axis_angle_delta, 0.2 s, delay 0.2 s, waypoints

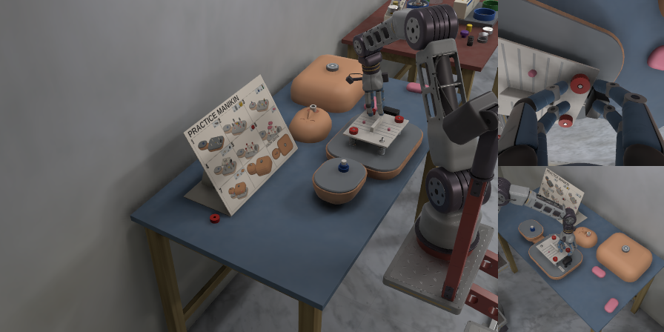R 696 -388 121, -18 -7 -98, 32 -95 1, 37, tips 18 -26 146, 18 27 147, -18 26 147, -18 -26 146. Base. Camera 129 1196 1108, 47 -65 -60, -83 -55 -5

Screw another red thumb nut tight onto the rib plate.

position: 1.1 -0.9 0.0; rotation: 0.00 0.00 1.00 53.6; gripper: 3.8; thumb: 0.0 0.0 0.0; index: 0.0 0.0 0.0; middle: 0.0 0.1 0.0; ring: 0.0 -0.1 0.1
base: 0.0 -0.1 0.0
